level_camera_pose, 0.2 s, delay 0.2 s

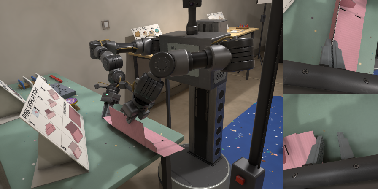R -228 507 916, -32 77 -55, -64 26 73, 29. L -81 410 700, -40 80 45, 75 0 66, 1. Base. Camera 533, -4 40 91, 100 9 0
R443627479468577445436526573029 L480602425460580545575500566001 B500500500

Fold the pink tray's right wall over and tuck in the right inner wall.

R449620473481569430443550565030 L477608424464580548575494566000
